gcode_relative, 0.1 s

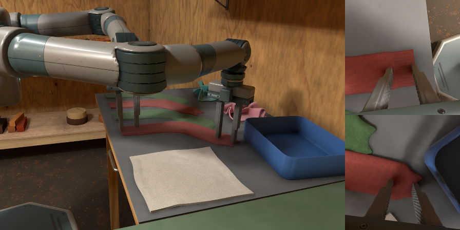R 657 -500 822, -1 0 -100, 44 -90 -1, 40. L 422 -286 823, -3 -12 -99, -98 20 0, 40. Base. Camera 76 -1135 1203, 48 80 -35, 86 -51 3

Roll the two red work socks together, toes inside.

T1 G91 G1 X-0.1 Y0.0 Z-0.3
